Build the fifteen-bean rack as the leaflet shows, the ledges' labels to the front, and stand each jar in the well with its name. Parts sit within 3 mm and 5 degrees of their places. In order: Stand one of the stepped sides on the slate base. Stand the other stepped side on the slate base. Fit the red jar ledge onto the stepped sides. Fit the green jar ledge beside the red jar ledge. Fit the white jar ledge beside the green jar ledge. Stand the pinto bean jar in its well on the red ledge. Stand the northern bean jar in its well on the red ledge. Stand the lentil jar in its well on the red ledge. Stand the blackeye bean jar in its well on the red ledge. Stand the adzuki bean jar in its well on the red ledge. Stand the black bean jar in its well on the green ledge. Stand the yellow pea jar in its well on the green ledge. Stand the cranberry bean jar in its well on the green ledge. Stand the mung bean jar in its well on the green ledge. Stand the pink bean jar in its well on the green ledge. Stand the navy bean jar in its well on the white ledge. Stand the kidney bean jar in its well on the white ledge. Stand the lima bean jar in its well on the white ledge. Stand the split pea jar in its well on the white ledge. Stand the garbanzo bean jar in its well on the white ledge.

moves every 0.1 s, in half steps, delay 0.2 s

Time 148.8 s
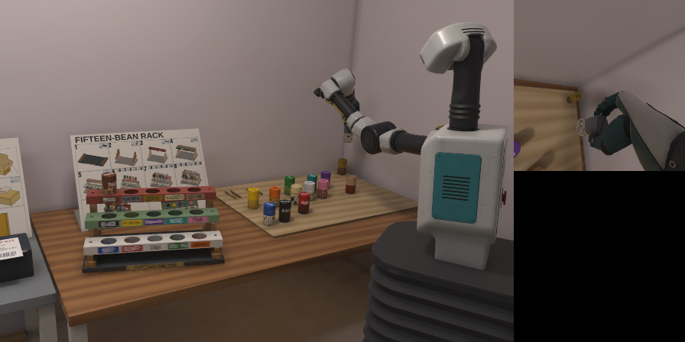C516 R594589732525597496518500598032t514523624i524570625m506570625r490543556l478542551e603579643

B502506514
B504510525
B506514534
B507517543
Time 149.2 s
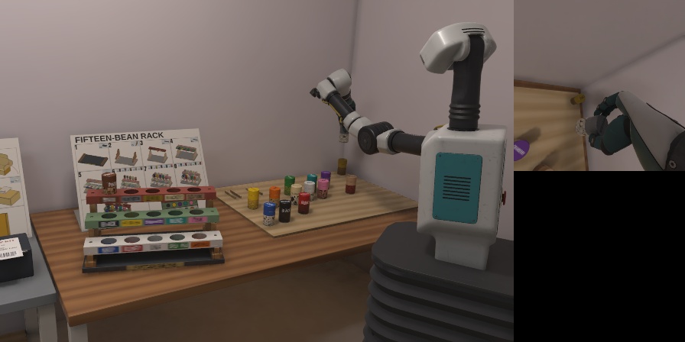C516 R584589729525597497514500599032t514523624i524570625m506570625r490543556l478542551e596579640

B508520552
B509524560
B510527566
B510529571
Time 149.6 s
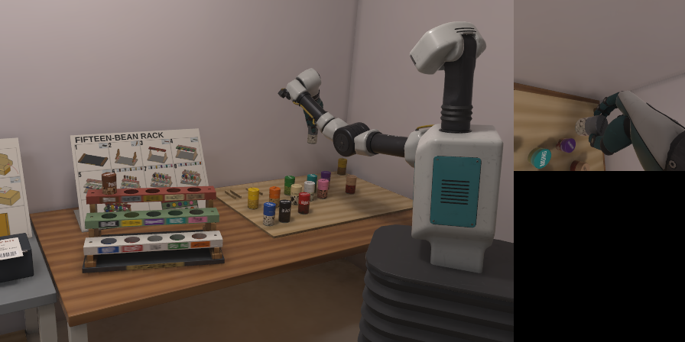C516 R546589714525597501499500600032t514523624i524570625m506570625r490543556l478542551e572579629

B511530575
B511531579
B511532580
B511532579
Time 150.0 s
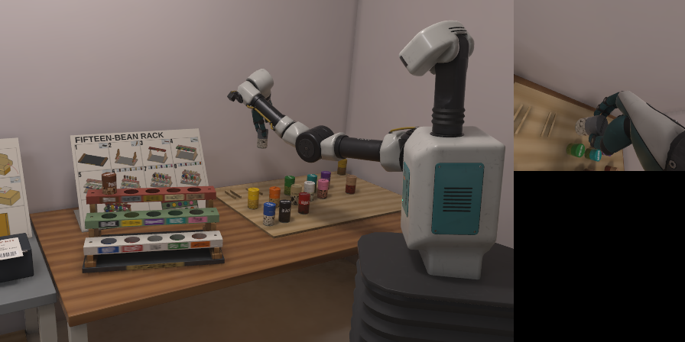C516 R495589682525597506476500597032t514523624i524570625m506570625r490543556l478542551e540579605

B512531577
B511530575
B510529572
Rt501517496 B509526565
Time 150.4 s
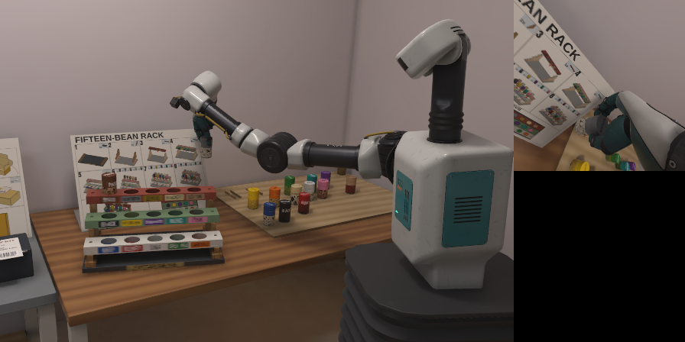C516 R451589637523597512454500589032t514523624i524570625m506570625r490543556l478542551e513579573

B509524558
B508521551
B507517543
B505513534
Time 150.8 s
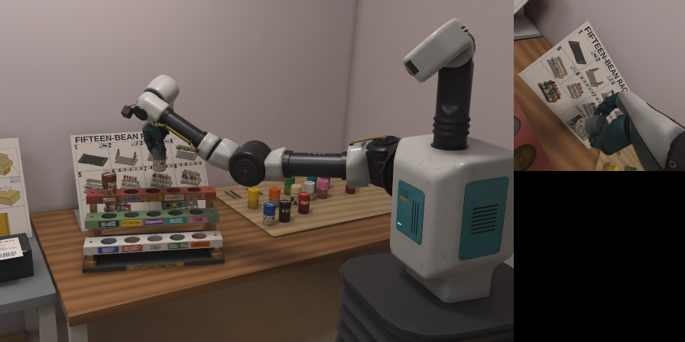C516 R426589596520597516439499579032t514523624i524570625m506570625r490543556l478542551e498579544

R504496500 B504509524
B502505513
hold
hold
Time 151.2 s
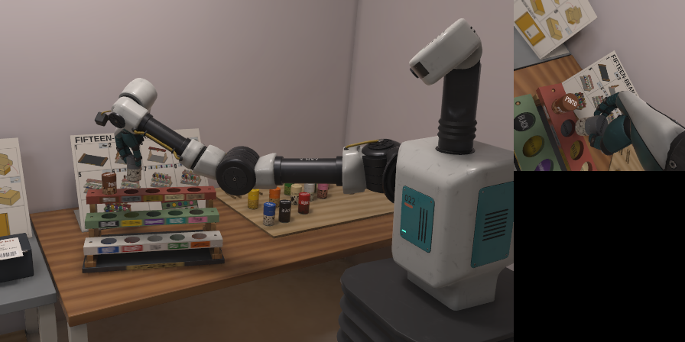C516 R418589577519597518433499574032t514523624i524570625m506570625r490543556l478542551e494579532

hold
hold
hold
R501498485499498498500
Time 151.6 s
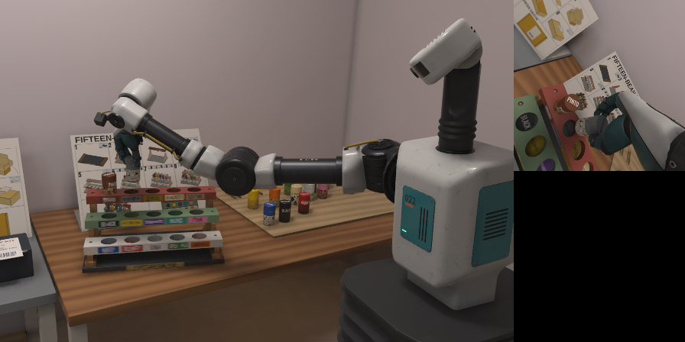C516 R418589578519597517433500574032t514523624i524570625m506570625r490543556l478542551e494579531

R498502479499498496500
R498514484
R502524493
R503526497
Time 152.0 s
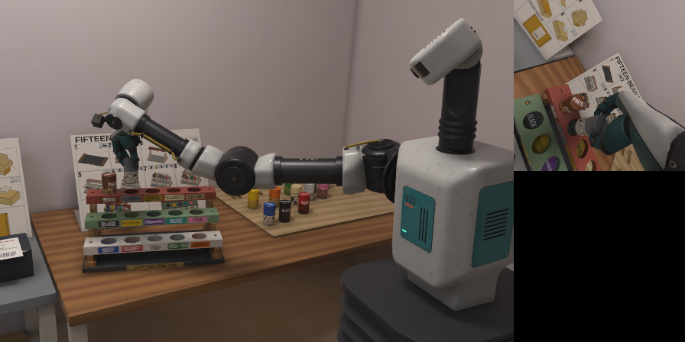C516 R417591575520596517432501573032t514523624i524570625m506569625r490543556l478542551e493578530

R504516499
R504506499t502517496i499492498
hold
hold
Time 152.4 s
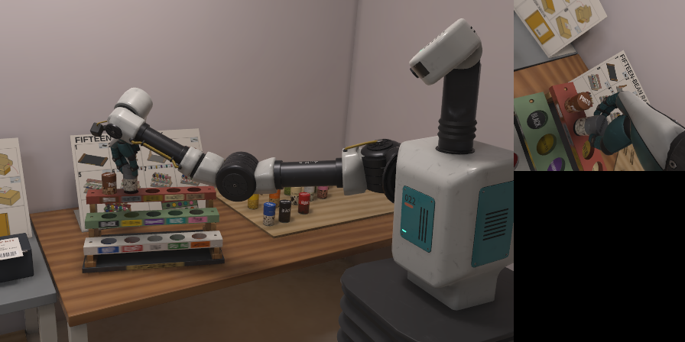C516 R417595575520596517432501573032t514523624i524570625m506569625r490543556l478542551e494582530

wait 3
R504494500500498500500
R505496502
R506500500
R506504500
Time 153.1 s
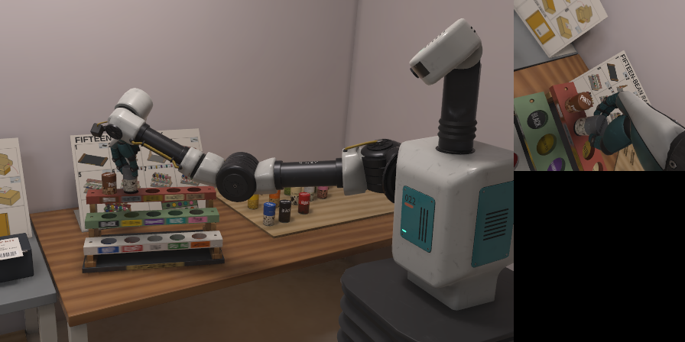C516 R417595575520596517432501573032t515523624i524569625m506569625r490543556l478542551e494582531

R504506499
R504506499
R504506499
R504504499
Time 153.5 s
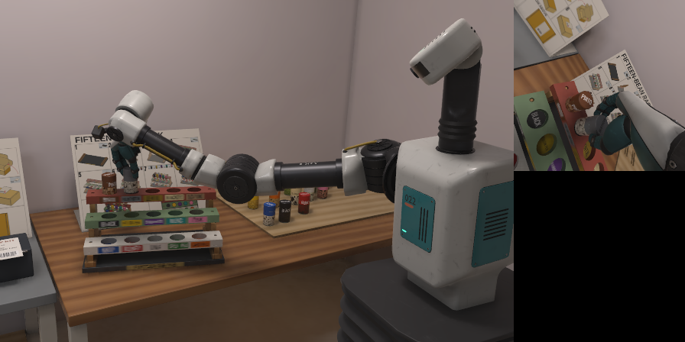C516 R417597575520596517432501573032t515523624i524569625m506569625r490543556l478542551e494584531

R504504499
R506504498
R506506498
R504506499
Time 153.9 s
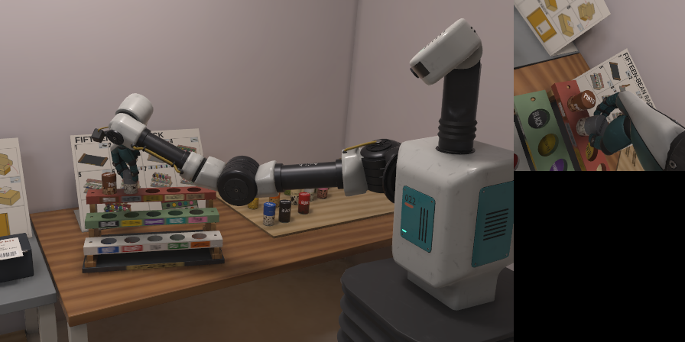C516 R417599575520596517431501573032t515523624i524569625m506569625r490543556l478542551e495585531

R504504499
R504502500
hold
hold
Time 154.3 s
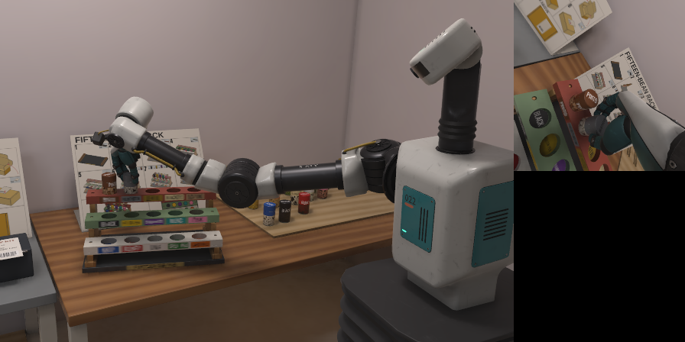C516 R417600575520596517432501573032t515523624i524569625m506569625r490543556l478542551e495586532

R504500499t502513498i499494499m500494499
Rt501504500i500498500m500498500
Rt500499500i500501500m500501500
Rt500497500i500503500m500503500
Rt500495500i500505500m500505500
Ri500506500m500506500r500498504l500498503
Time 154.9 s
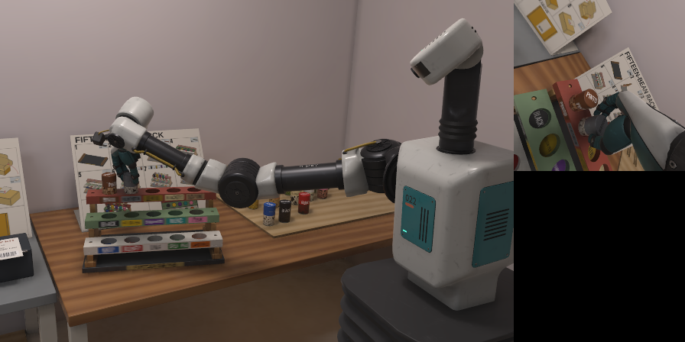C516 R417601575520596517432501573034t515521625i524570625m506570626r490543556l478542551e495586532

Rt500498500i500503500r500499503l501497505
Rr500498507l500499503
R504492499r500500504l501499505
R504474499r500500504
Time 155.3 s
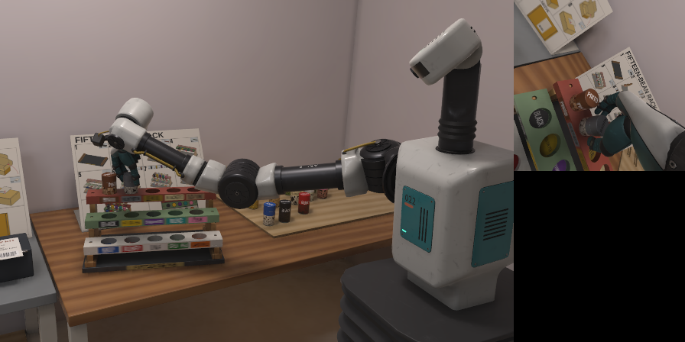C516 R417601575520596517432501573044t515517625i524576625m506576626r490542559l478540554e495587532

R504454499t500495500i500506500m500505500r500500502l501499504
R504442499t500494500m500506500r500500502
R506444498
R506462498r500499501
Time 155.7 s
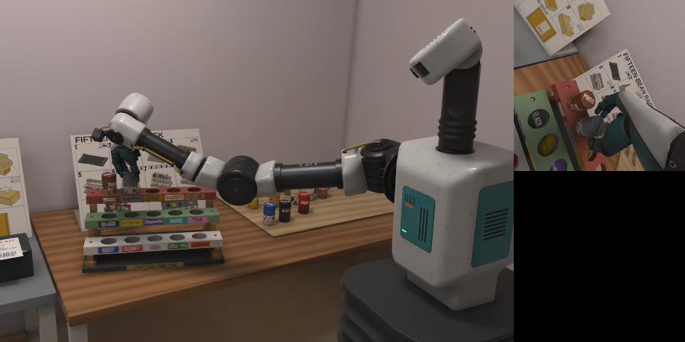C516 R417595575520596517432501573049t514515624i524579625m506579626r490541564l479539559e494581531

Rr500499501
hold
hold
hold
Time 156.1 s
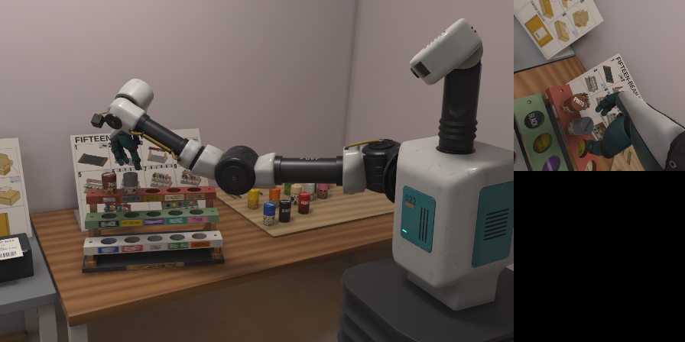C516 R417590575520596517432501573056t514511624i524582625m506583626r490540566l479539559e493578530

hold
hold
R503494497
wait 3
B499499499
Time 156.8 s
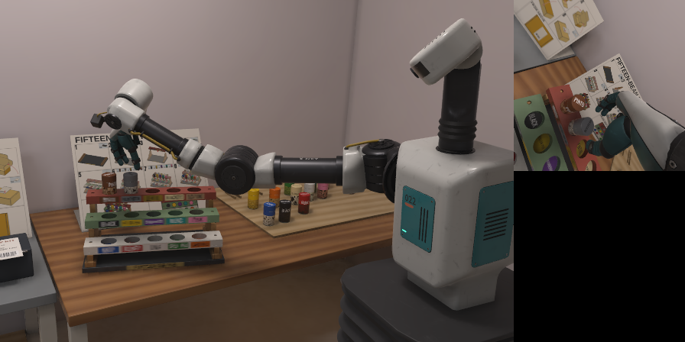C516 R417590575520596517432501573056t514511624i524582625m506583626r490540566l479539559e493577530

B497496494
B493492486
B489488478
B485483471
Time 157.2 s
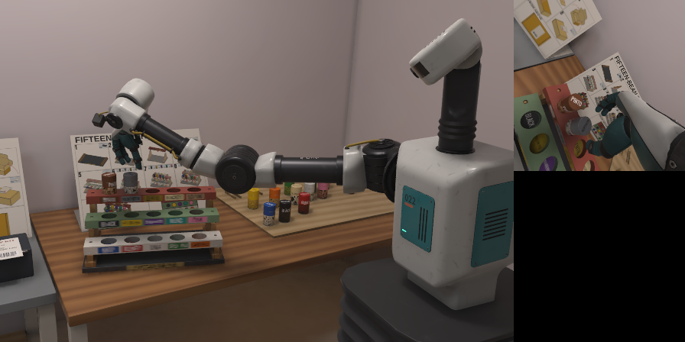C516 R419589580521596517433501574056t514511624i524582625m506583626r490540566l479539559e495577534

B482479465
B479477459
B477474454
B474471449
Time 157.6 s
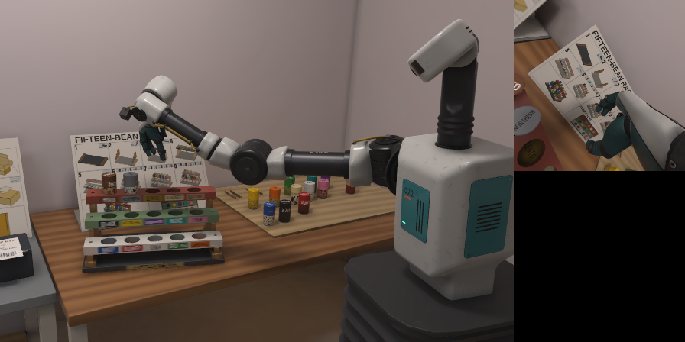C516 R435590610522596514441501581056t514511624i524582625m506583626r490540566l479539559e505577556

B472469446
B470468443
B469466440
B468466440
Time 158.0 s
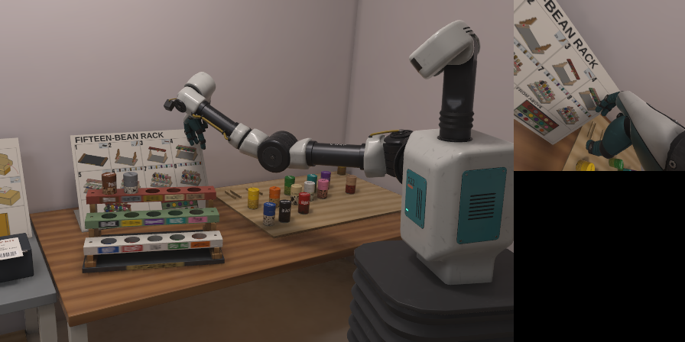C516 R465590652524596511455501589056t514511624i524582625m506583626r490540566l479539559e525578587

B469467441
B469467441
B470468443
B472469446
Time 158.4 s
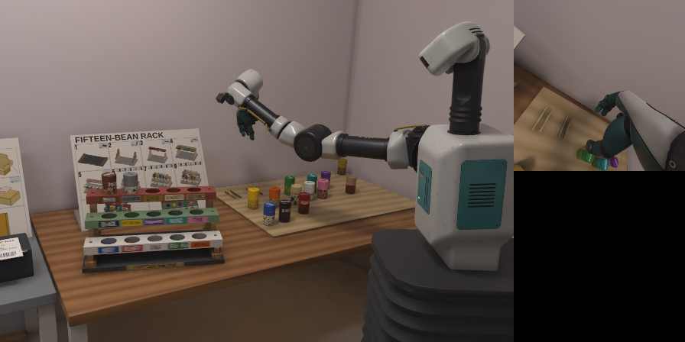C516 R507590692526596506472501596056t514511624i524582625m506583626r490540566l479539559e554578617

B474471449
B477474455
B480477460
B483481466
